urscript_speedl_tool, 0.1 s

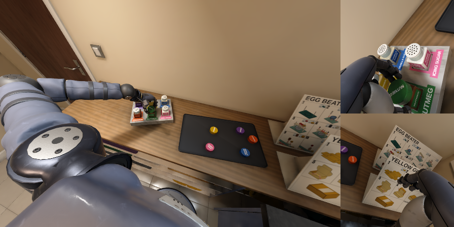R 499 266 -13, 0 100 0, 55 0 83, 96, tips 15 -12 123, 21 106 124, 4 106 125, -13 107 122, -28 104 102. L -123 538 485, 0 100 -1, -63 -1 -78, 51, tips 15 -13 124, 24 -79 125, 6 -79 126, -10 -40 66, -21 -40 59. Base. Head 34 50. Camera 636, 0 77 64, 100 0 0

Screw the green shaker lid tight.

speedl(in_tool([0.000, 0.000, 0.000, 0.00, 0.00, 0.00]), a=5) # right
rq_move(0) # right
set_thumb([0.000, 0.000, 0.000]) # right
set_index([0.000, 0.000, 0.000]) # right
set_middle([0.000, 0.000, 0.000]) # right
set_ring([0.000, 0.000, 0.000]) # right
set_little([0.000, 0.000, 0.000]) # right
speedl(in_tool([0.003, -0.010, 0.002, 0.04, -0.01, -1.29]), a=5) # left
rq_move(118) # left
set_thumb([0.000, 0.000, 0.000]) # left
set_index([0.000, 0.000, 0.000]) # left
set_middle([0.000, 0.000, 0.000]) # left
set_ring([0.000, 0.000, 0.000]) # left
set_little([0.000, 0.000, 0.000]) # left
set_base([0.000, 0.000, 0.00])
set_head([0.00, 0.00])
